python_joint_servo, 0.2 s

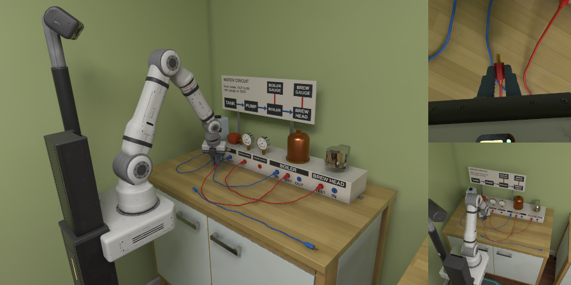R joints -4 23 125 22 21 -50, 527 60 74, 21 15 -97, 55 -84 -1, 14. Torso joints 565. Base. Camera -395 -968 652, 63 71 -32, 73 -68 -5
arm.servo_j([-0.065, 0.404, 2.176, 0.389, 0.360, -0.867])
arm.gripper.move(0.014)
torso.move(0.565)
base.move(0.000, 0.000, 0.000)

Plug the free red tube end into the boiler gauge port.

arm.servo_j([0.037, 0.440, 2.114, 0.330, 0.370, -0.739])
arm.gripper.move(0.000)
